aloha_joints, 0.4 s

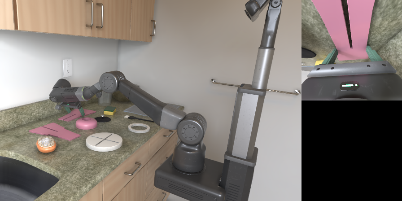R joints -8 76 26 -34 79 -86, 839 -71 16, 10 -55 -83, 98 18 0, 91. Torso joints 465. Base. Camera -189 919 479, 44 -86 -25, -88 -47 8
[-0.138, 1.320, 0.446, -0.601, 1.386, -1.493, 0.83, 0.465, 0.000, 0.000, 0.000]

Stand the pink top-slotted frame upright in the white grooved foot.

[-0.137, 1.313, 0.462, -0.603, 1.379, -1.489, 0.74, 0.465, 0.000, 0.000, 0.000]
